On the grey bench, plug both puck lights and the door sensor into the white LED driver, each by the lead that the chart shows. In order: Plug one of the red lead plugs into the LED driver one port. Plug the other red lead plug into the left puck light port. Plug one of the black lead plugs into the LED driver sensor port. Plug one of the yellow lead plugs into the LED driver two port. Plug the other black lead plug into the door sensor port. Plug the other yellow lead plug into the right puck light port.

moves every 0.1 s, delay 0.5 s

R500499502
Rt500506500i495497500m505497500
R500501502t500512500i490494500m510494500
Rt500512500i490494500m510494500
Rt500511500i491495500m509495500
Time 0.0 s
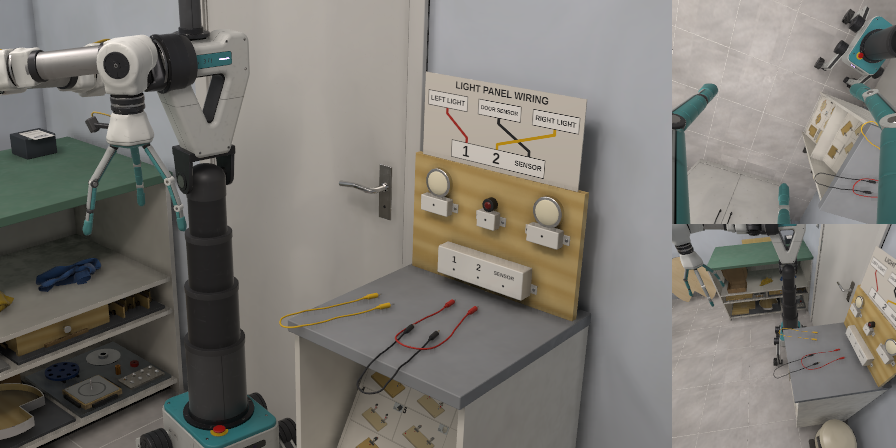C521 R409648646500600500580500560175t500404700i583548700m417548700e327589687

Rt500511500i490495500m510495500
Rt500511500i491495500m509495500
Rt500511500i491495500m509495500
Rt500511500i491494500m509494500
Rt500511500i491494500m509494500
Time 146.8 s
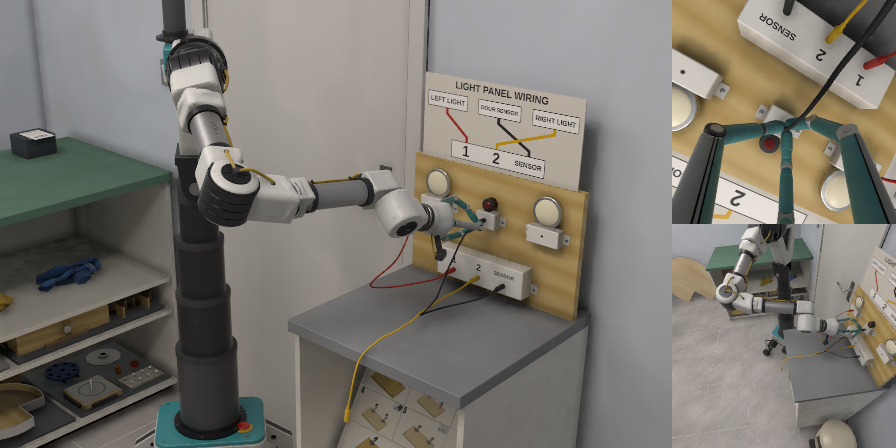C521 R580685737565532569428501569002t500494698i508504699m495507698e451637654

hold
hold
hold
hold
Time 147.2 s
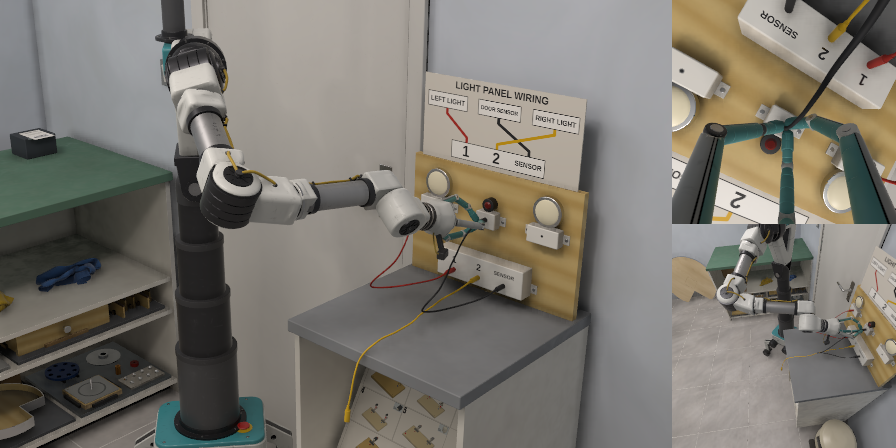C521 R581684737566532569428501569003t500494697i508503699m496508698e452638655

hold
hold
hold
hold
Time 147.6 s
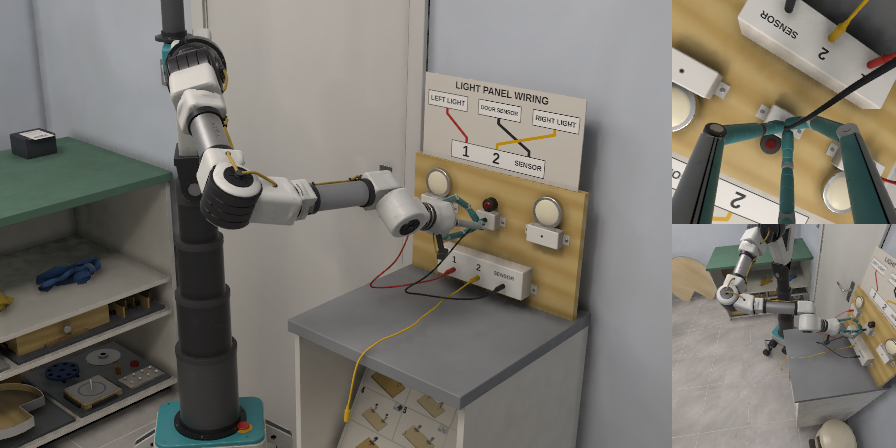C521 R581684737566532569428501569003t500495697i508503699m496508698e452638655

hold
hold
hold
R502500508
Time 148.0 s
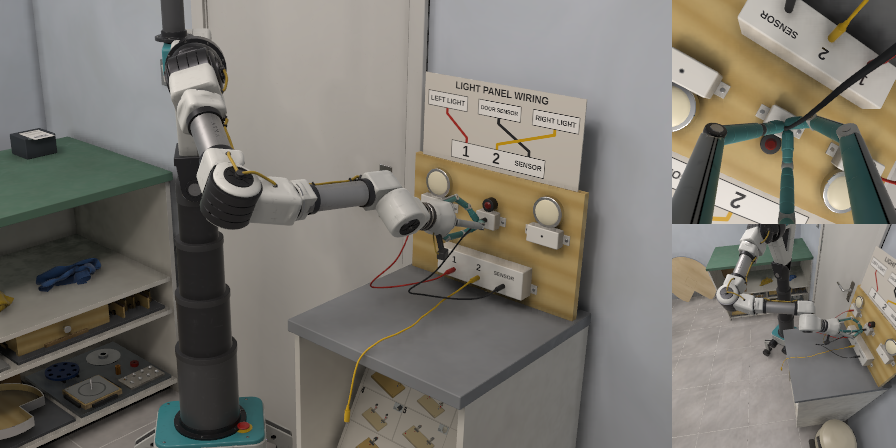C521 R581684737566532569428501569003t500495697i508503699m496508698e452638655

R499501504
R498501502
R497501501m528478484
Rt500515494i477489488m519484490
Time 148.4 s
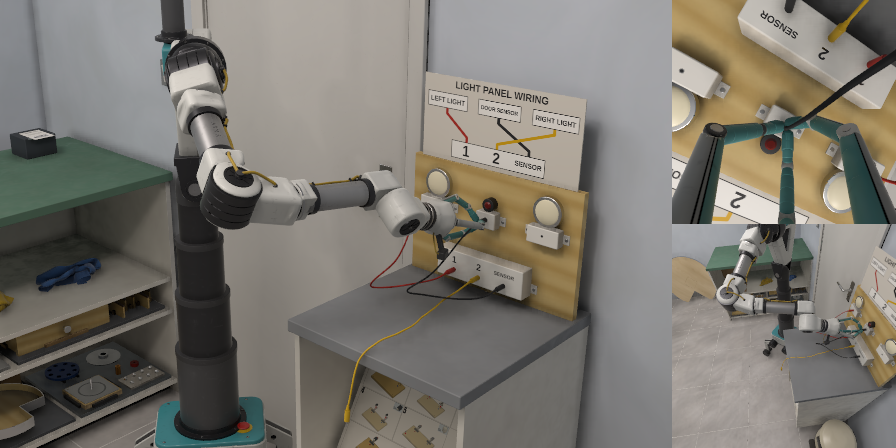C521 R581684737566532569428501569003t500494697i508503699m496508698e452638655

Rt500499499i495499496m502494497
R499500503t500488502i507506500m489501501
Rt500487502i509507501m487503502
Rt500488502i510507502m486504503
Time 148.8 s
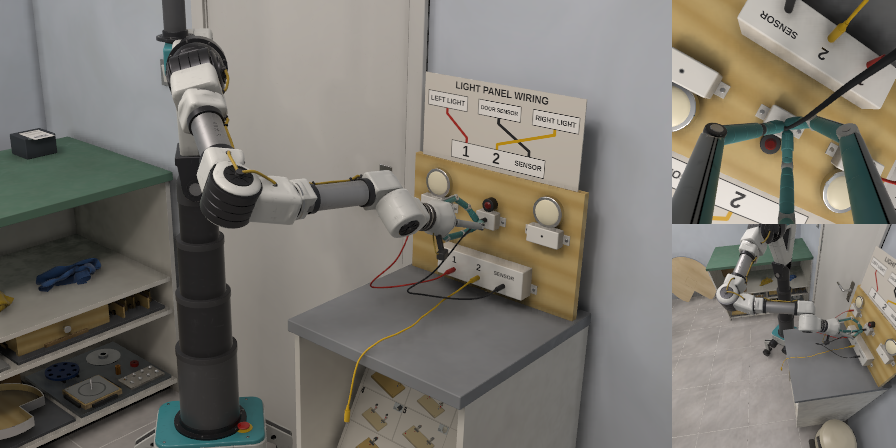C521 R581685737565532569428501569003t500494698i508503699m496508698e451638654

Rt500496500i504503500m494502501
Ri501500500m499500500
R498498501499500501500t500502500m502500500
R497497501497501504500t500501500
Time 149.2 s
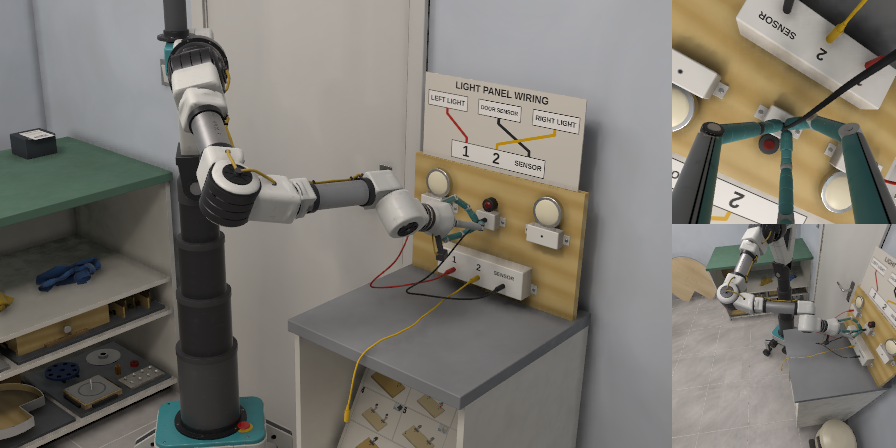C521 R581685737565532569427501569006t500490698i509504698m494507697e451638654

R495494500494503508500i499500500
R494491499490504513500e507471491
R493490497488506516500e507477494
R493490497486507518500
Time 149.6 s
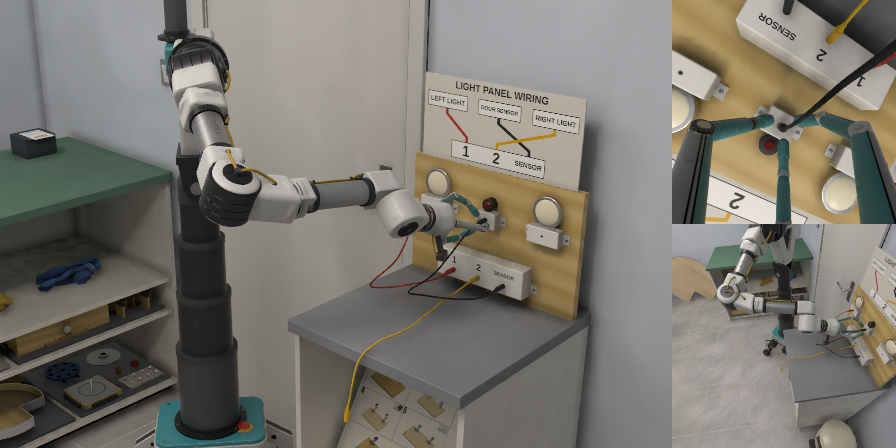C521 R581685737565532569428500569028t500480699i517510699m481510700e451638654

R493490496486508519500
R493490496485507519500
R493490495485507519500
R493490496485507519500
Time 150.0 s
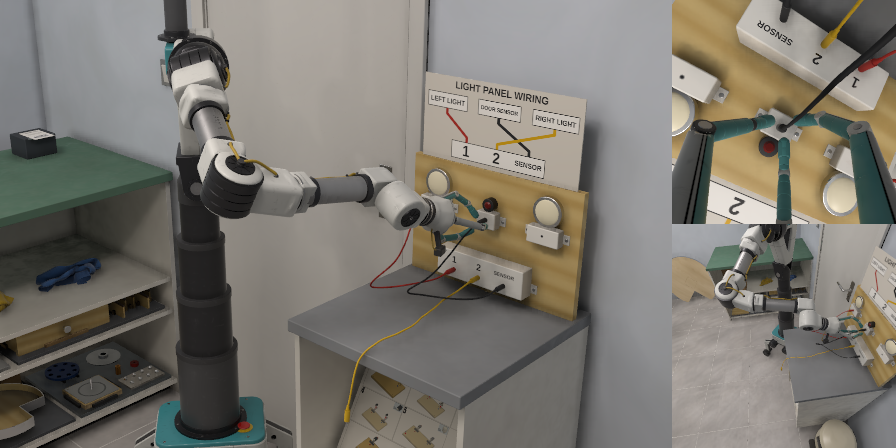C521 R580685736564540566429499570026t500481699i517510700m483510700e452632652

R494491496485507519500
R494491496485507519500
R494492497485506520500
R493492497485506520500
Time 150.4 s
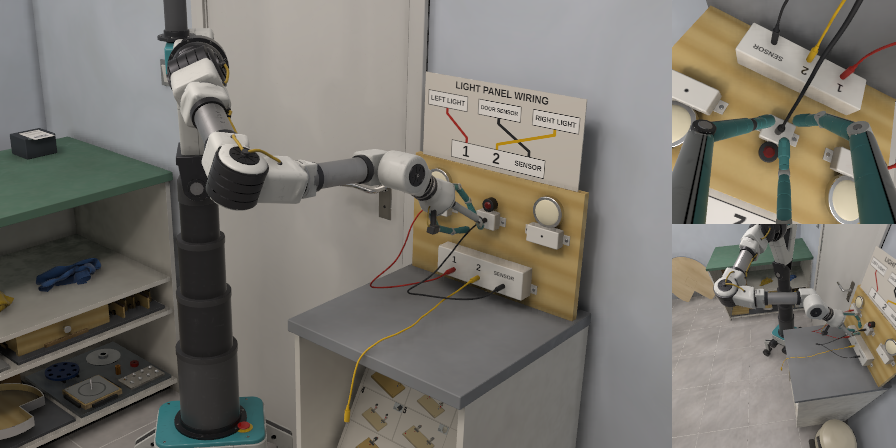C521 R578684734558562553435496576026t500481699i517510700m483510700e455629652

R493492498485506520500
R492493499485506519500
R492493500485507519500
R492494501485507519500
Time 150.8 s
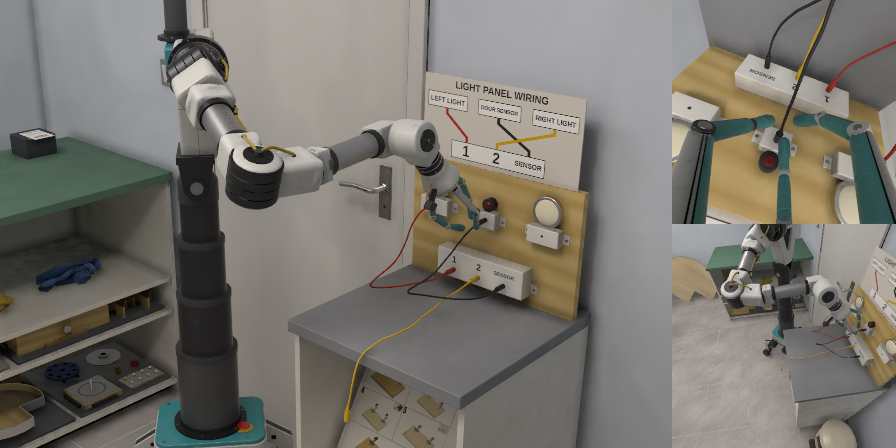C521 R575682731547580538442495581026t500481699i517510700m483510700e463630656

R492495501485506519500
R494496502489504514500
R495497501
hold
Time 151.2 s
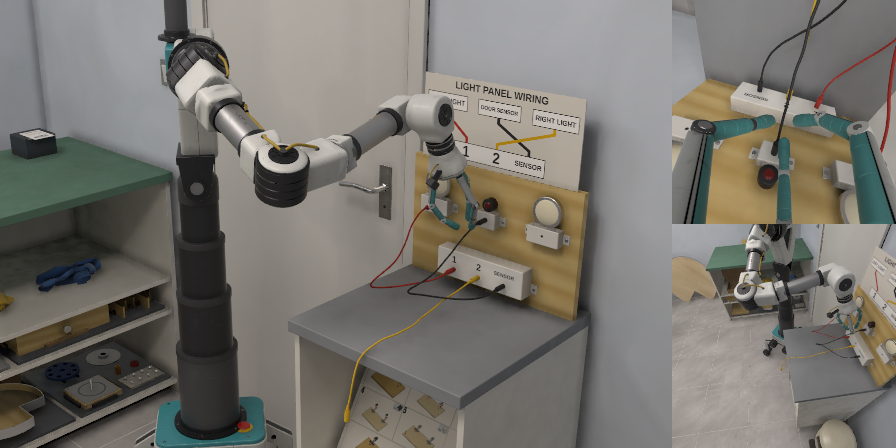C521 R572681729530593522448496586026t500481699i517510700m483510700e476631663

hold
hold
hold
hold
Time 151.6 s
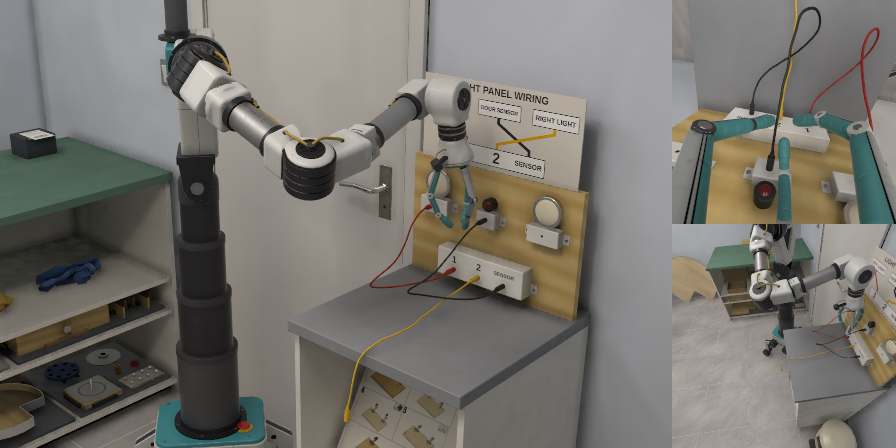C521 R569681728511599506455499589026t500481699i517510700m483510700e488631673

hold
hold
R499499500
hold
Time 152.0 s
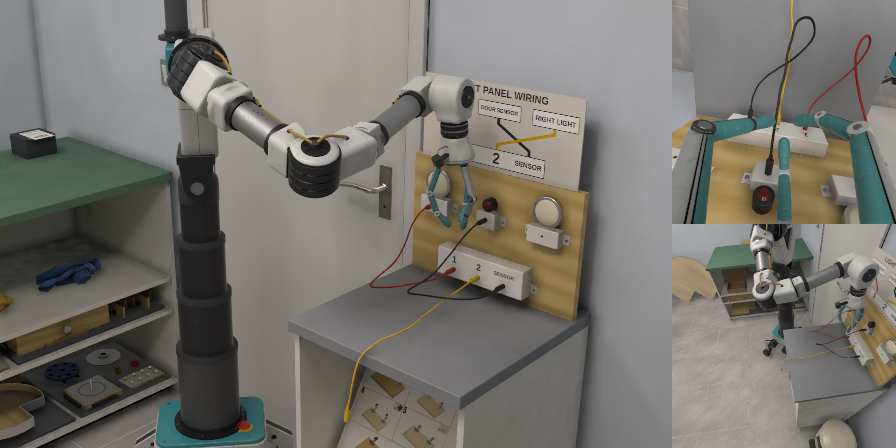C521 R568681728508600504455500590026t500481699i517510700m483510700e489631674

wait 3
R493498495500507500500t500501500i498499499m502499499
R487497489500515500500t500507498i490494497m510494497
R481497483501521500500t500502500i498499500m502499500
R478497480501524500500t500505498i494496498m506496498
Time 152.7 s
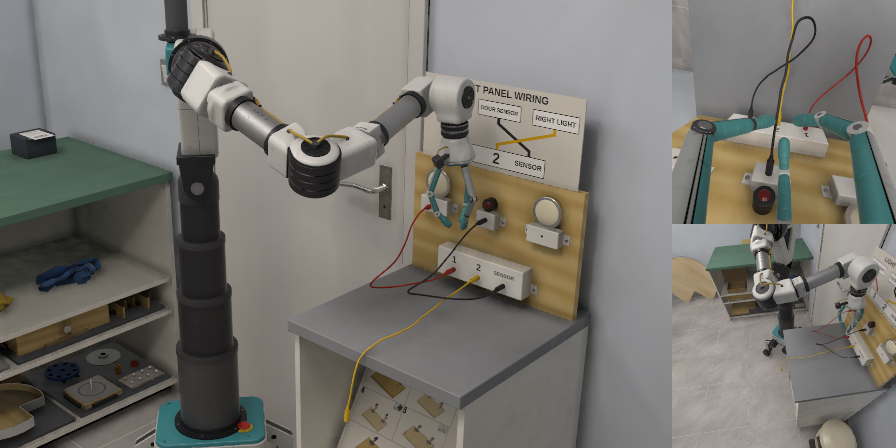C521 R568681728508600504455500590026t500481699i517510700m483510700e489631674

R478497479501525501500t500498501i504502501m497502501
R478497479501526501500i503501501
R478498479501526501500i504502502
R478498479501526501500
R478498478501526501500
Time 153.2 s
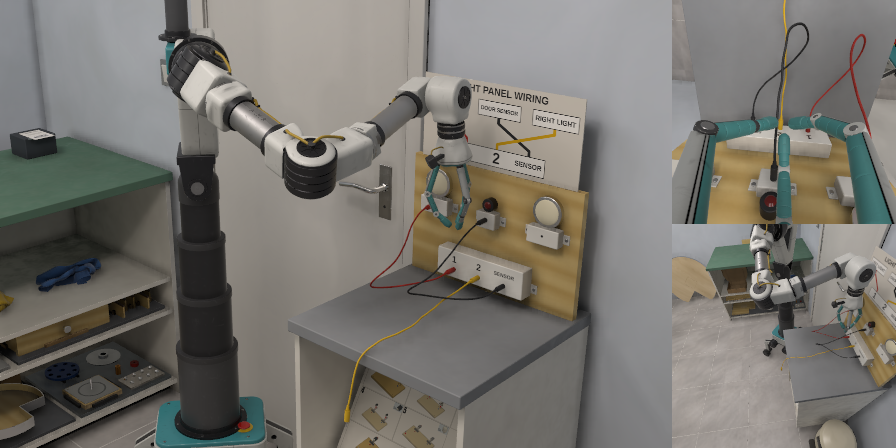C521 R566680725509600503467500594014t500485698i510506698m489506698e486630671

R478498478501526501500
R478500478501526501500
R478501479501526501500
R478502479501526501500
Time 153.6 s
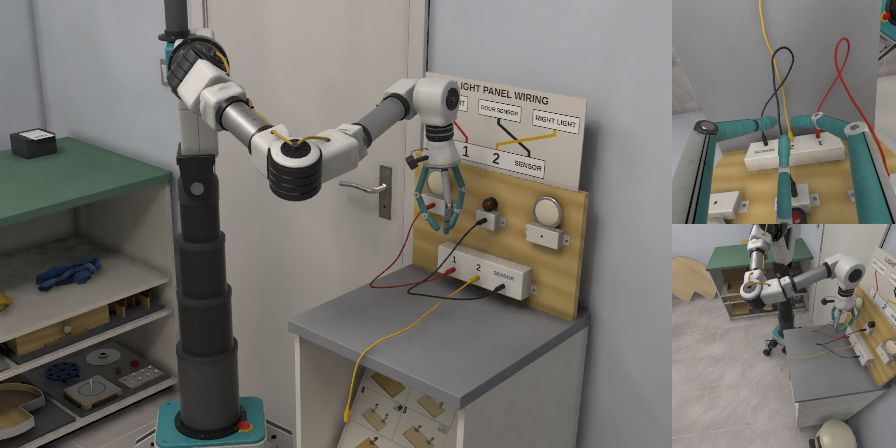C521 R559680718509600502494498600019t500484699i514508699m487508699e479629665

R478503479501526501500
R479504479501526501500
R479505479501525501500
R479506479501525501500
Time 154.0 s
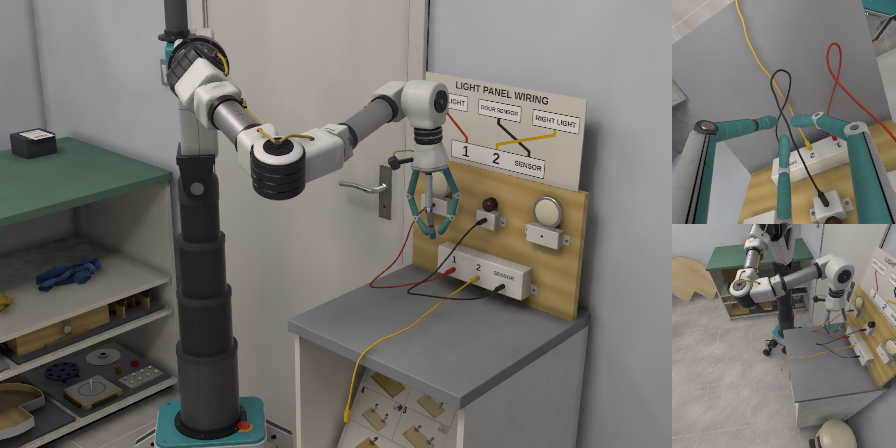C521 R552680711509600501523497597020t500483699i514508700m486508699e472627659

R479506479501526501500
R479507479501526501500
R479508479501526501500
R480509480501526501500
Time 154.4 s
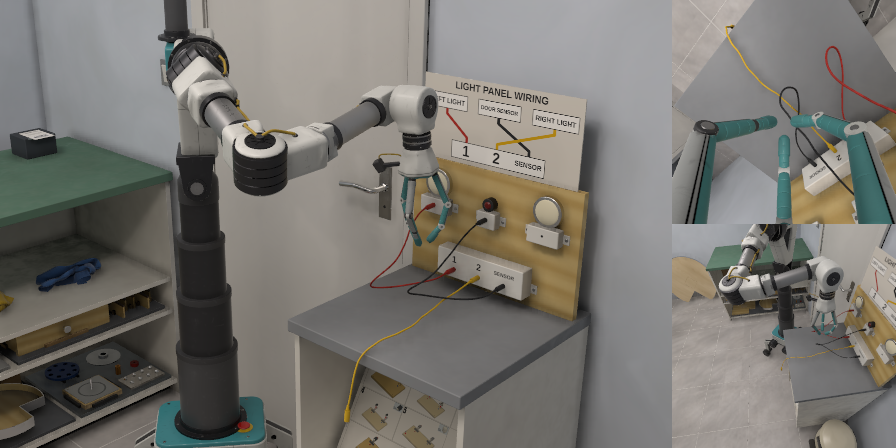C521 R546681703508600500550496587020t500483699i514508700m486508699e464623654

R480509480501526500500
R481511480501526500500
R481512480501525501500
R482514481501525501500
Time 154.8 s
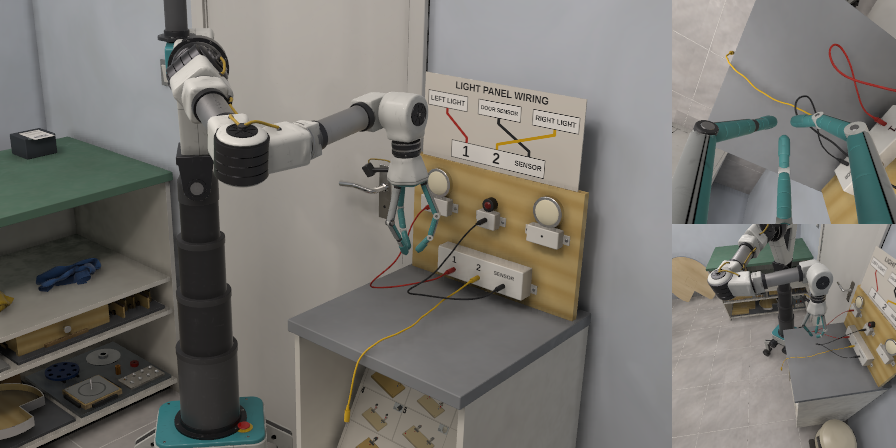C521 R539684696507600499572496569020t500483699i514508700m486508699e456617649

R482516482501526501500
R483518483501526501500
R484520485501526501500
R487522487501526501500
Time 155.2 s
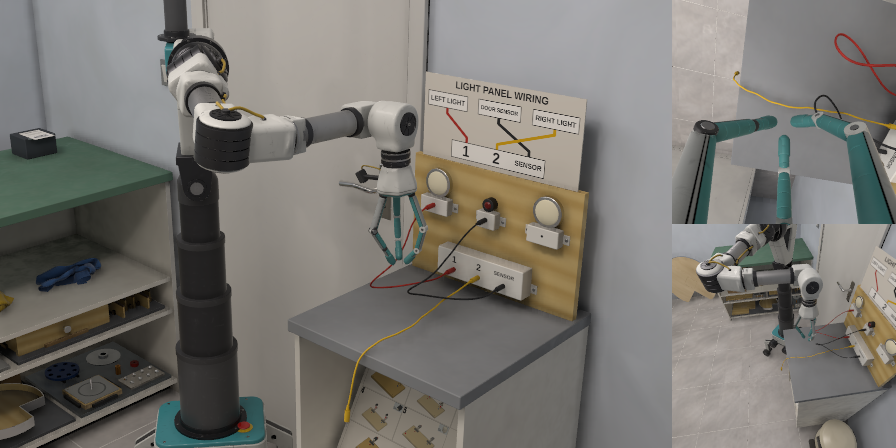C521 R533687689506600498589496546020t500483699i514508700m486508699e449609646

R489524489501526500500
R491526491501526500500
R492527492501525500500
R494528494501525501500
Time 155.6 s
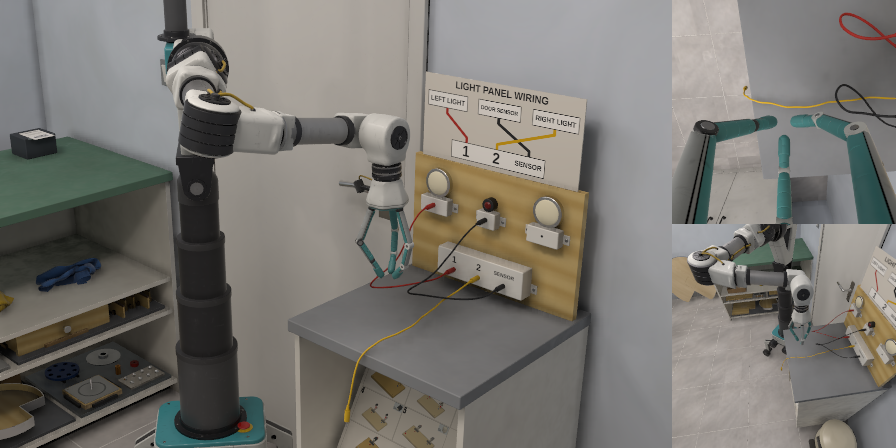C521 R527692683504600498598496519020t500483699i514508700m486508699e444602645

R495529496501526501500
R496529497500526501500
R496529498500526500500
R496529498500525500500
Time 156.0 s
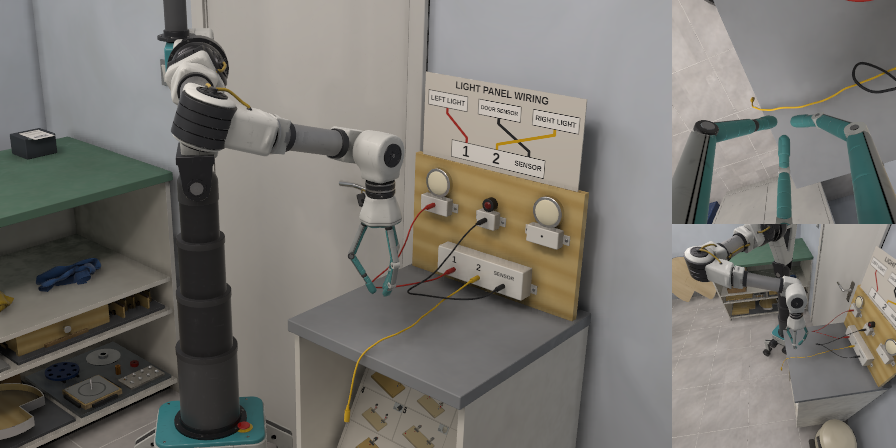C521 R524700679503600498599497490020t500483699i514508700m486508699e442599644

R497528498501525500500
R498525499501522500500
R498520499501518500500
R498513500500512500500
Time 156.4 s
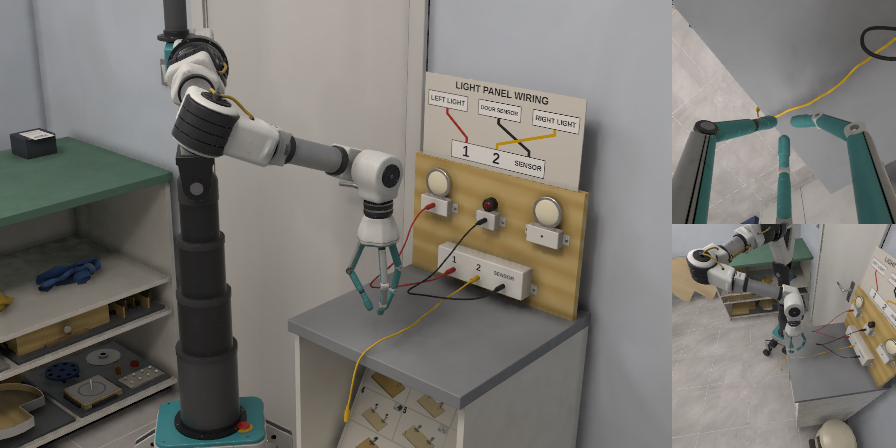C521 R522710677501600499593499462020t500483699i514508700m486508699e443602644

R498506501500506500500
hold
hold
hold
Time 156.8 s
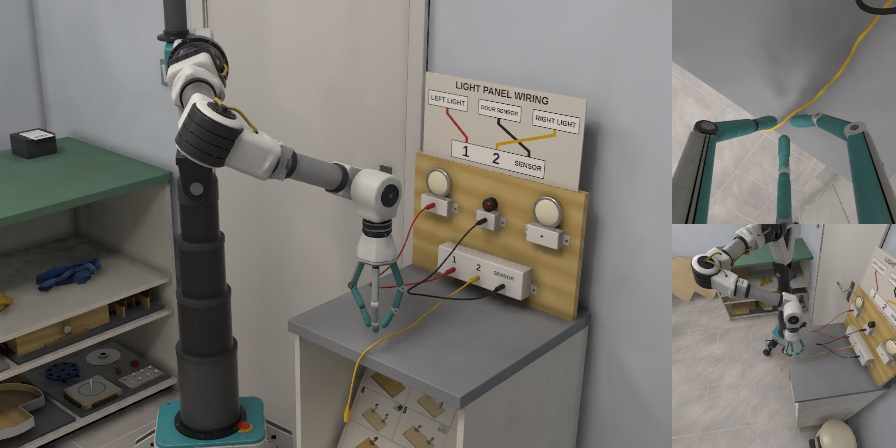C521 R521719676501600500579499439020t500483699i514508700m486508699e444607645

R499505498500501500500t500501500i497499499m501499500
R500511496500502500500t500506498i491495497m507496498
R500515496500503500500t500501500i498499500m501499500
R500514497t500505499i494496498m506496498
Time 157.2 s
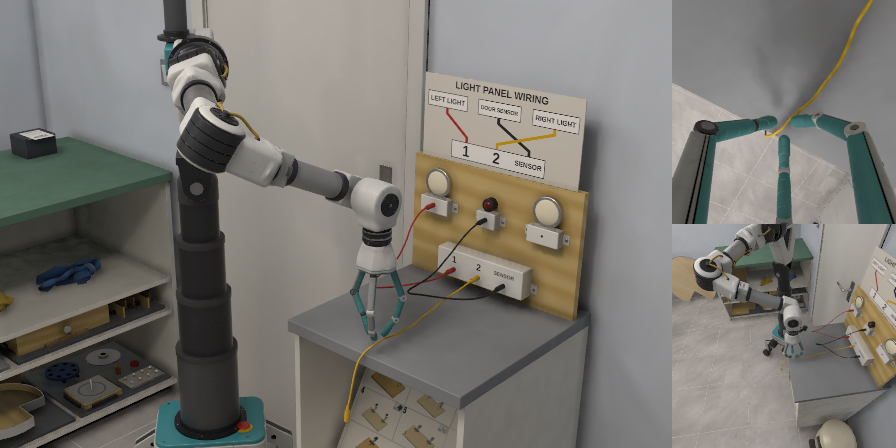C521 R521723676500600500572500431020t500483699i514508700m486508699e444609645

R500510498t500498501i502501501m499500501
Rt500499501i503502501m497501501
hold
R499500501
Rt500502500i498499500m502500500
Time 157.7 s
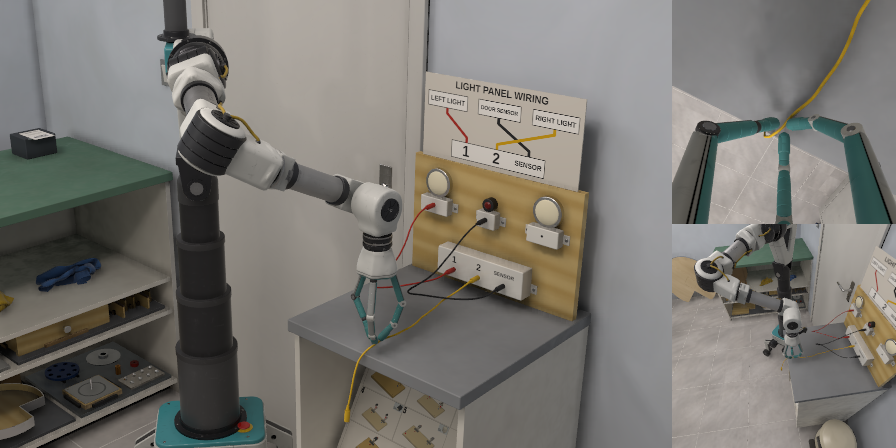C521 R521726675500600500571500430010t500487698i508505698m490506698e445611645

Rt500505500i497498500m504499500
Rt500505500i496498500
Rt500505500i497498500m503498500
Rt500505500i497498500m503498500
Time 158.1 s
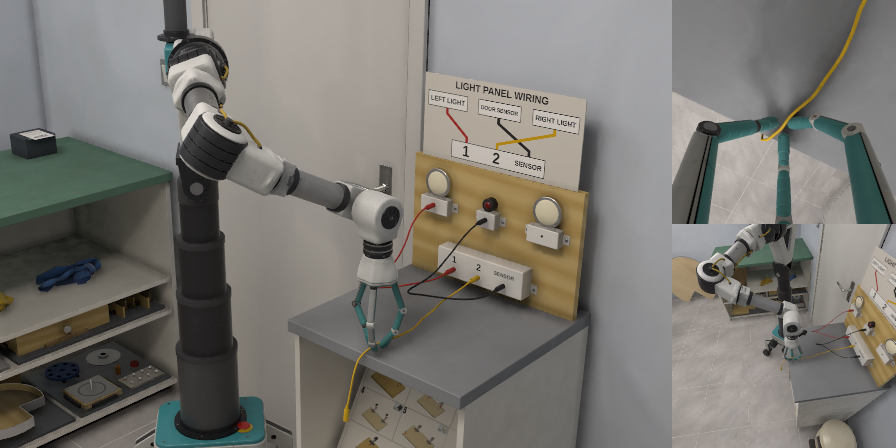C521 R522728674500600500570500429014t500486699i511507699m488506699e445612646

Rt500505500i496498500
Rt500506500m504497500
Rt500507500i495497500
Rt500507499i495496499m505496499
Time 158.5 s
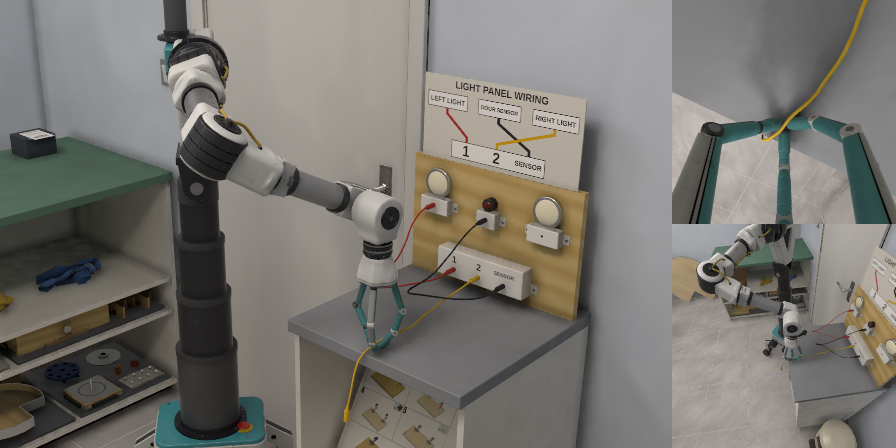C521 R522729674500600500570500429008t500490699i509505699m491506699e445612646

Rt500503499i494496499m506495499
Rt500502498i497497498
Rt500506498i496497498m504497498
Rt500512496i489493495m510494495
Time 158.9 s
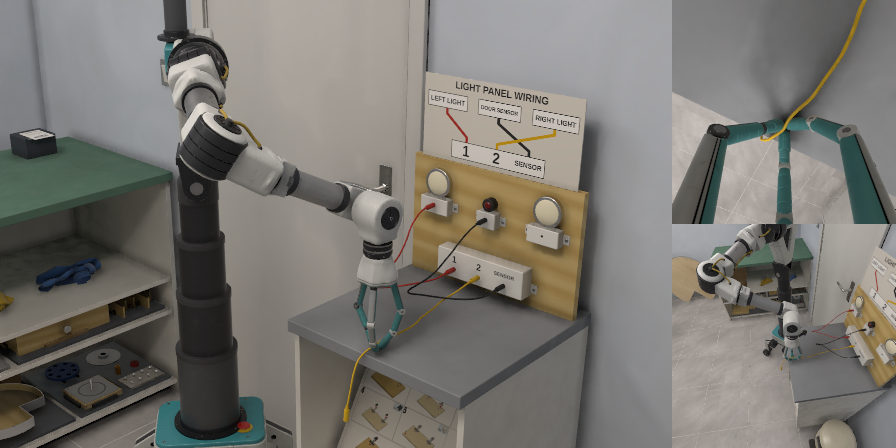C521 R522729674500600500570500429004t500493700i507505700m492506700e445612646

Rt500517494i483490493m516490492
R499498501t500518492i480487490m520488490
R500494503
R501488505m518488491
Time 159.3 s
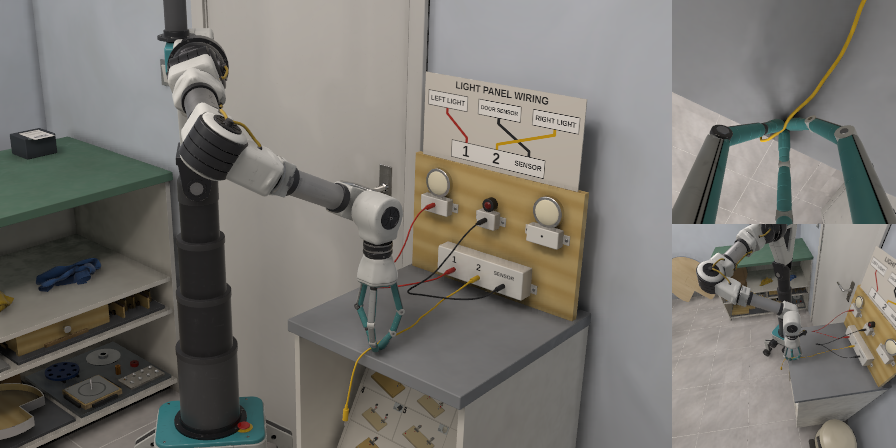C521 R522729674500600500570500429003t500494701i507504701m492505701e445612646

R504481507
R505475508
R508469509
R510463510
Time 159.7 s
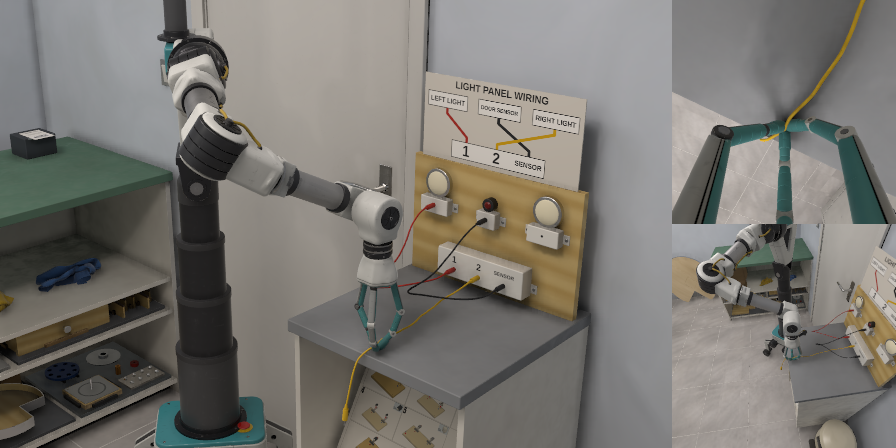C521 R522729674500600500570500429000t500497700i505505700m494505700e445612646

R513457511
R515455511500499500500
R514461508500494500500
R512470506500487501500
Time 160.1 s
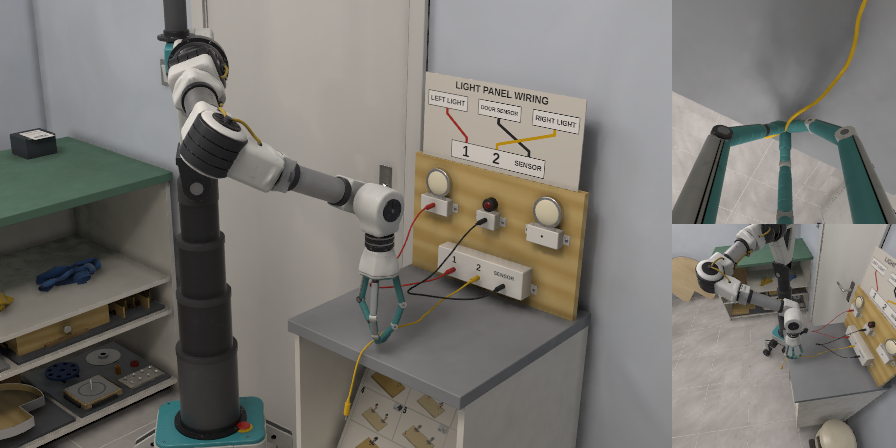C521 R523724676500600500570500429000t500497700i504505700m495505700e445611646

R509478504500480501500
R508482503500476500500
R507484503500475500500
R507485503500474500500
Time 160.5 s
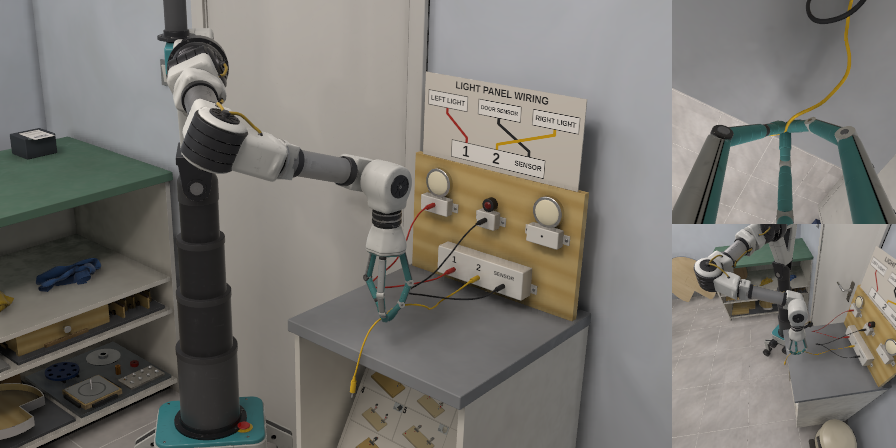C521 R527712679501600500570499429000t500498700i504505700m495505699e446609645

R507485502500474500500
R508486502500474500500
R508486502500474500500
R508486502500474500500
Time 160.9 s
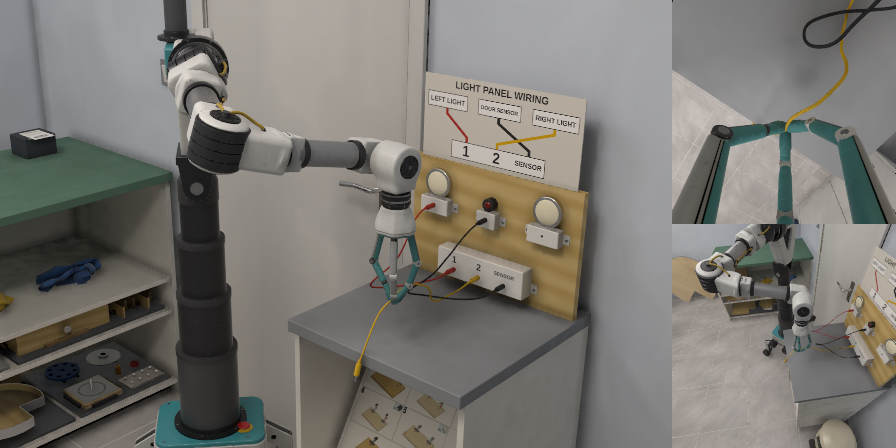C521 R531704680500600500582500442000t500498700i504505700m495505699e448610646

R508486502500474500500
R508486502500474500500
R508486502499474500500e507500502
R508486502499474500500e507500502
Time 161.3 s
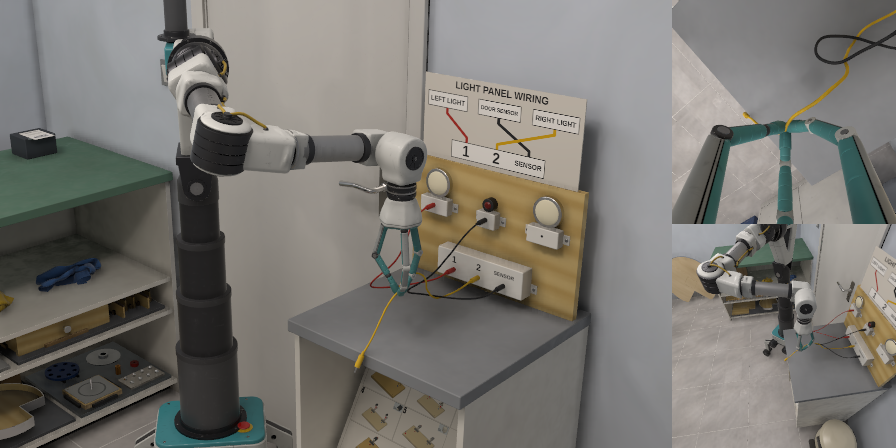C521 R533700680500600500595500468000t500498700i504505700m495505699e449611646

R508486502499474500500e506502502
R509486502500475500500
R509487502500475500500
R509487501500475500500
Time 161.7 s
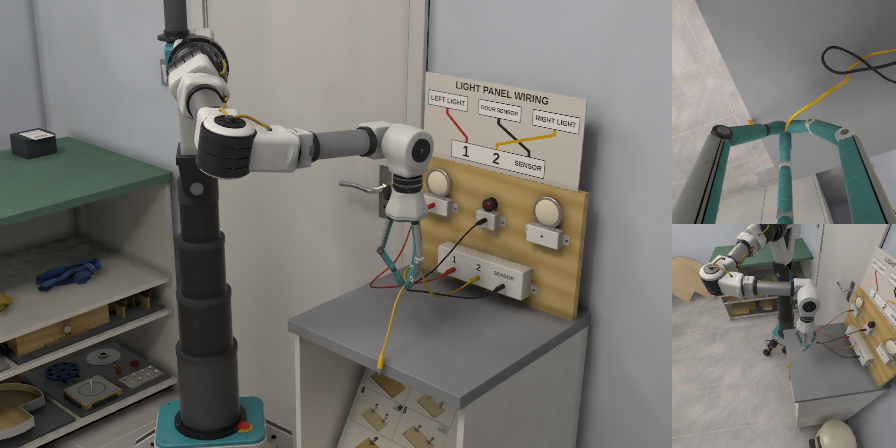C521 R536696681500600500600500496000t500498700i504505700m495505699e451613647

R509487502500474500500
R509487502500474500500
R510488503500474500500
R511488502500474500500
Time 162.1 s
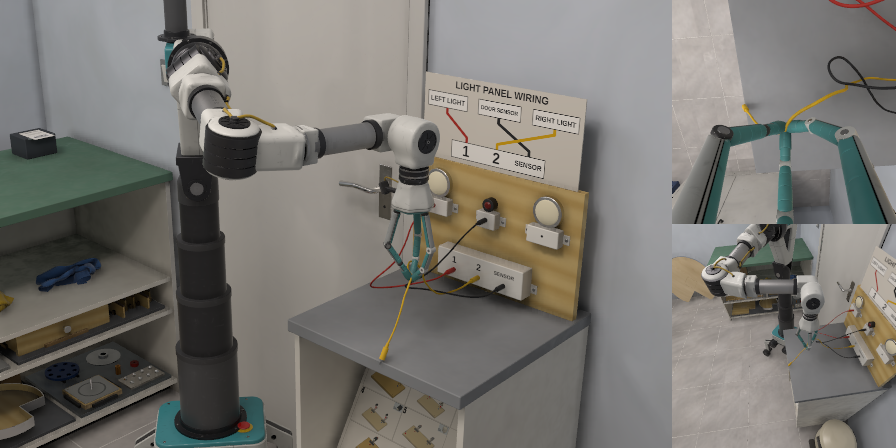C521 R539692681500600500597500525000t500498699i504505700m495505699e453614648

R511489503500474500500
R511489503500474500500
R512490504500474499500
R512491504500474499500
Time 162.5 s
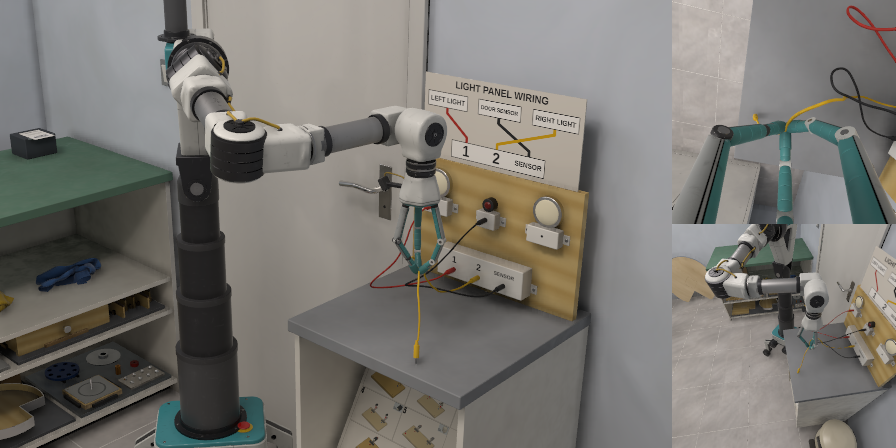C521 R543688681500600500586500551000t500498699i504505700m495505699e456616649

R513492504499474499500
R513493504499474500500
R513494505499474500500
R513494505500475500500
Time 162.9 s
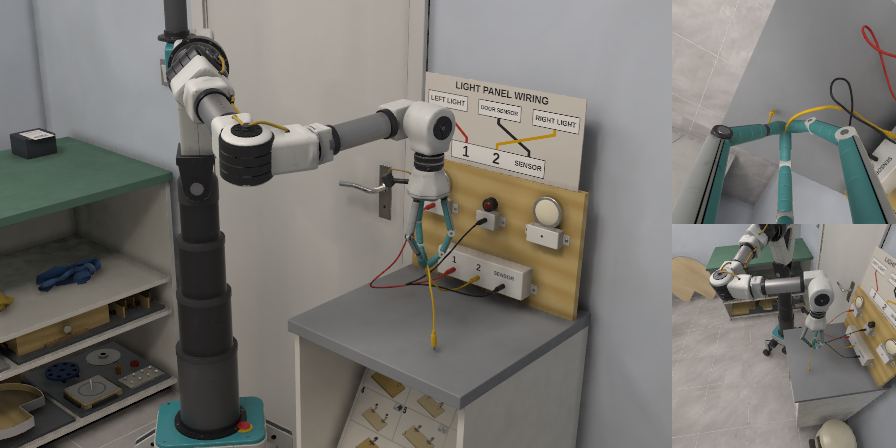C521 R546685681500600500568500573000t500498699i504505699m495505699e460618651

R512494505500475500500
R512494504500477500500
R508496504500483500500
hold
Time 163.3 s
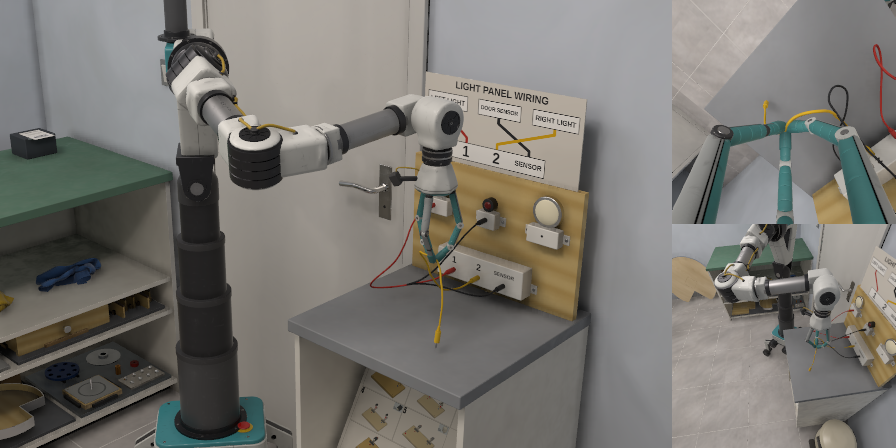C521 R551683682500600500544500590000t500498699i504505699m495505699e464620653

R501498502500496499500
R499498501
hold
hold
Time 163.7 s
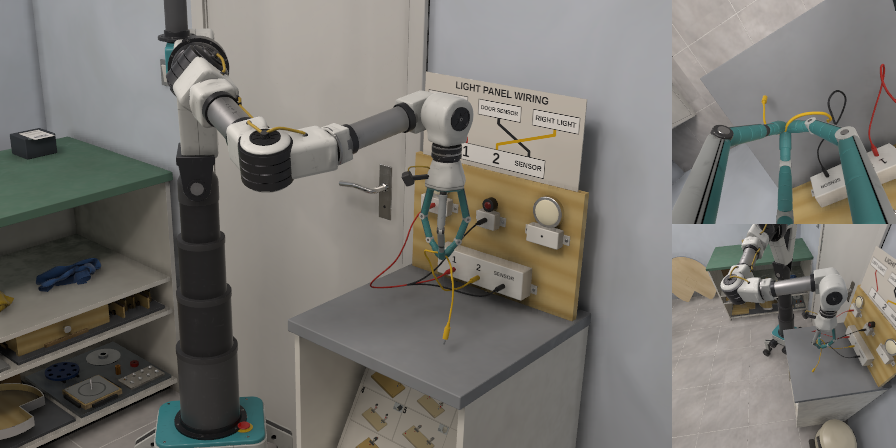C521 R555681683500600500518500598000t500498699i504505699m495505699e468622656

hold
hold
hold
hold
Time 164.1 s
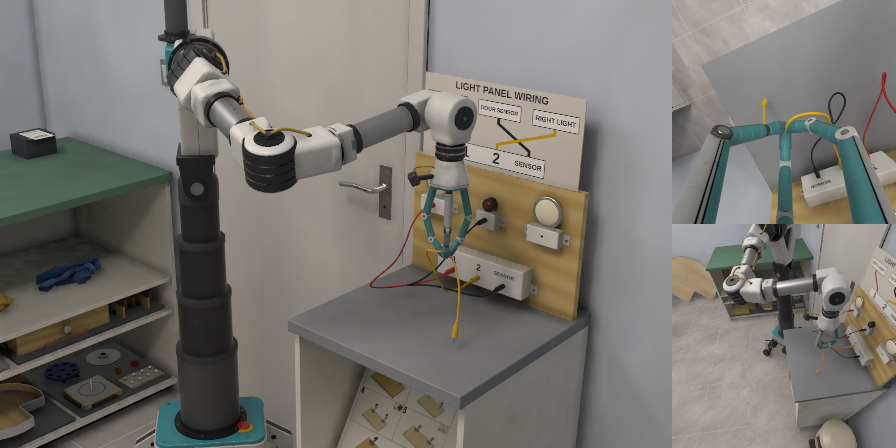C521 R557681684500600500510500600000t500498699i504505699m495505699e470622656

hold
hold
hold
hold
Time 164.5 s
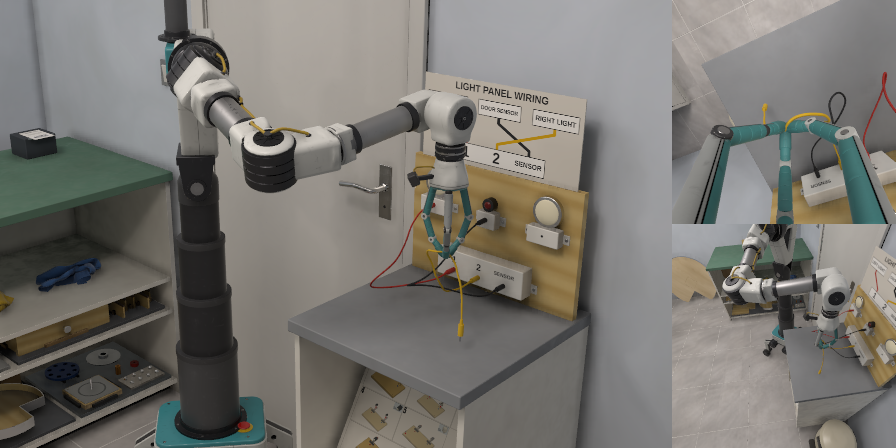C521 R557681684500600500510500600000t500498699i504505699m495505699e469622656

hold
hold
hold
hold
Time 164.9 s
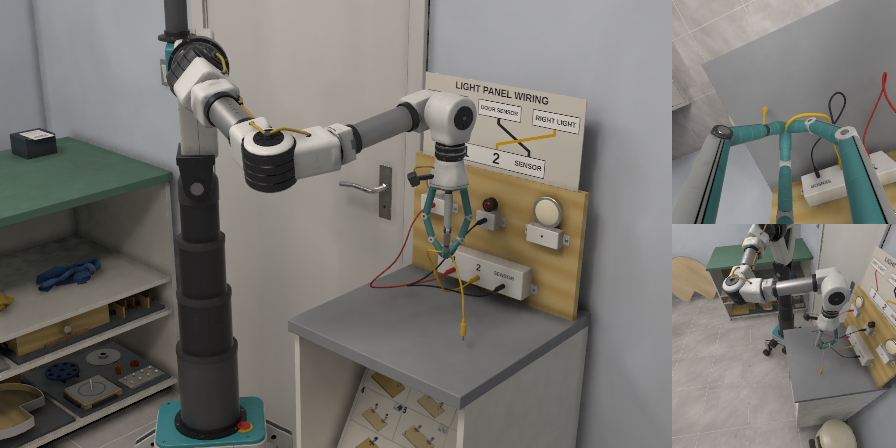C521 R557681684500600500510500600000t500498699i504505699m495505699e469622656

hold
R503500503500495500500
R507501504500491500500
R513504506500485500500
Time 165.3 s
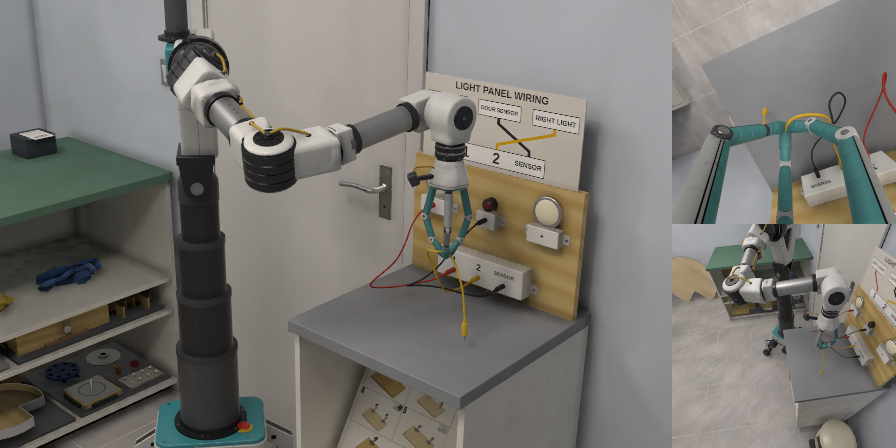C521 R557681684500600500510500600000t500498699i504505699m495505699e469622656

R516505507499482500500
R518506508499480500500
R518505508499480500500
R516505508500482500500
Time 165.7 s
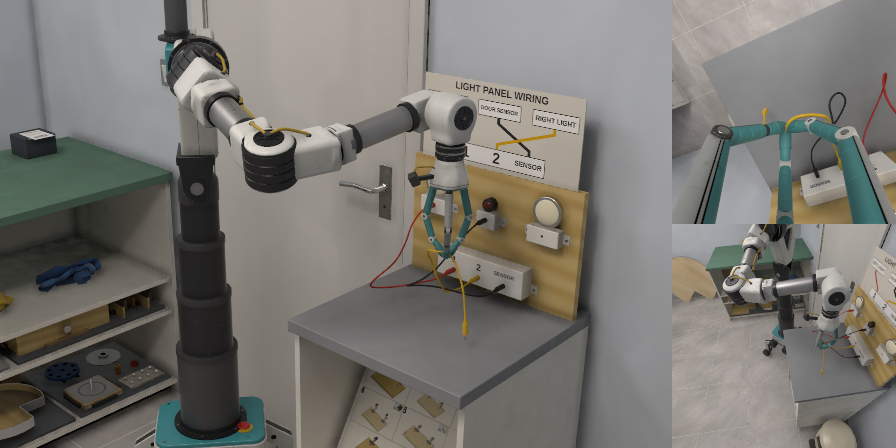C521 R557681684500600500507500600000t500498699i504505699m495505699e469622656

R512504506500485499500
R503505504500490499500
R493506503
R482509502
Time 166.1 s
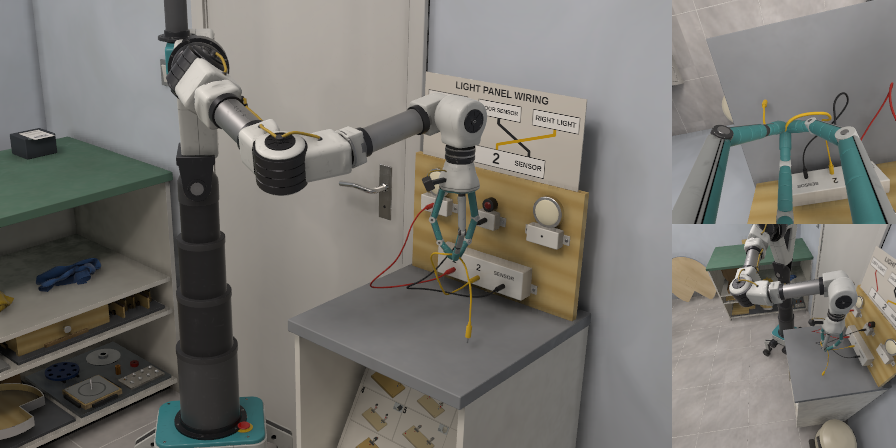C521 R563683686500600500488500599000t500498699i504505699m495505699e474624660

R475512501
R469516500
R465519498
R462522496
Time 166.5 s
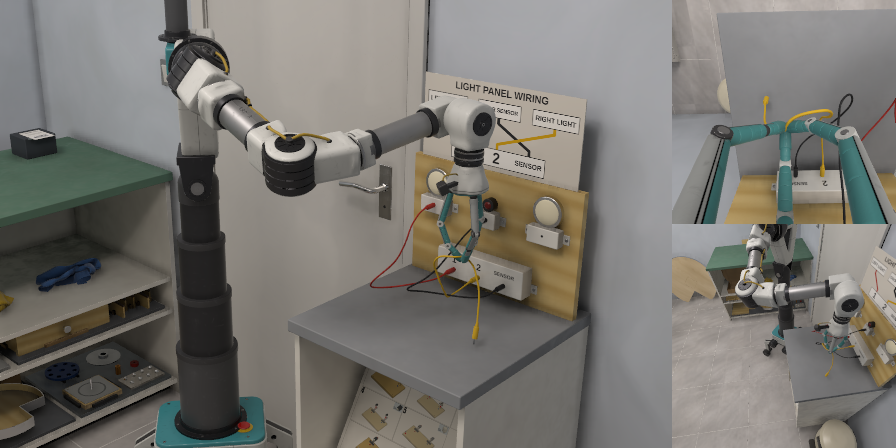C521 R566685687500600500473500596000t500498699i504505699m495505699e478626663

R462524493
R463526491
R466529489
R469531488
